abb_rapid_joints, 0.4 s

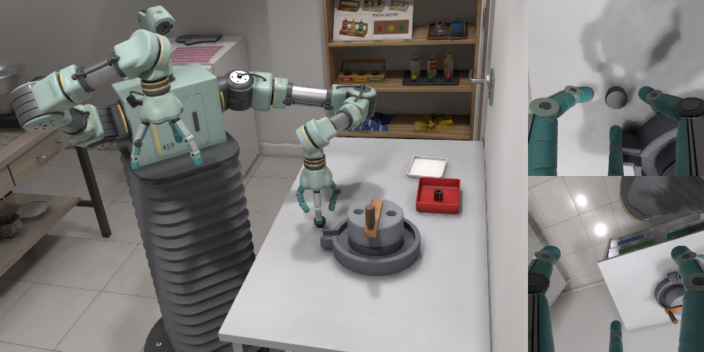R joints 125 26 -88 91 -107 134 110, 439 -108 394, 0 0 -100, 0 100 0, 142, tips 0 -82 147, 71 41 147, -71 41 147. L joints 66 63 -73 131 -139 115 118, 364 291 51, 0 0 -100, -2 100 0, 64, tips 0 41 147, 35 -20 147, -35 -20 147. Torso joints 371. Base. Camera 1614 -349 953, -82 32 -48, 42 90 -11
T_ROB_R: MoveAbsJ [124.6,25.7,-87.8,90.6,-107.5,134.1,110.4], vmax, fine, tool0;
T_ROB_R: g_MoveTo 142.1;
T_ROB_R: Set_thumb [0.0,-81.8,146.7];
T_ROB_R: Set_index [70.7,40.8,146.7];
T_ROB_R: Set_middle [-70.7,40.8,146.7];
T_ROB_L: MoveAbsJ [66.3,63.3,-72.8,130.7,-138.8,114.8,118.4], vmax, fine, tool0;
T_ROB_L: g_MoveTo 64.4;
T_ROB_L: Set_thumb [0.0,40.5,146.8];
T_ROB_L: Set_index [34.5,-20.0,146.7];
T_ROB_L: Set_middle [-34.7,-20.2,146.9];
Set_torso [370.9];
Set_base [0.0,0.0,0.0];

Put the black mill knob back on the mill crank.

T_ROB_L: MoveAbsJ [62.3,62.9,-73.7,129.5,-141.3,111.1,119.6], vmax, fine, tool0;
T_ROB_L: g_MoveTo 65.0;
T_ROB_L: Set_thumb [0.0,40.8,146.9];
T_ROB_L: Set_index [35.0,-20.0,146.5];
T_ROB_L: Set_middle [-34.9,-20.6,146.7];
Set_base [0.1,0.1,0.0];
